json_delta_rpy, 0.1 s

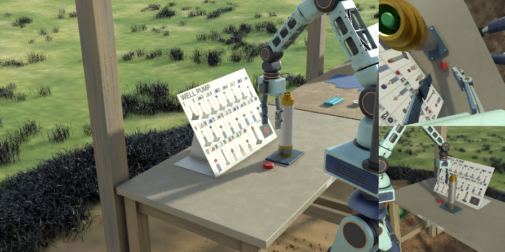R 511 32 995, 0 -1 -100, -100 -7 0, 64. Base. Camera -872 1195 1656, 81 -46 -35, -51 -86 -4

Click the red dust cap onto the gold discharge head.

{"arm": {"position": {"x": -1.9, "y": 4.2, "z": -22.3}, "rotation": {"roll": 0.1, "pitch": 0.0, "yaw": 0.0}}}
